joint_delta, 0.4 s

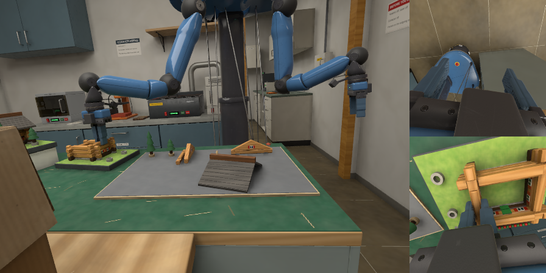R joints 62 21 81 0 -102 -38, 308 -639 84, 0 0 -100, -40 -92 0, 13. L joints 35 -5 118 0 -108 27, 352 406 110, 7 5 -100, 88 -47 4, 94. Torso joints 843. Base. Camera 1175 -316 271, -97 9 -23, 11 99 -7

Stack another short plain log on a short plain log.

R500500500500500500513 B500500500
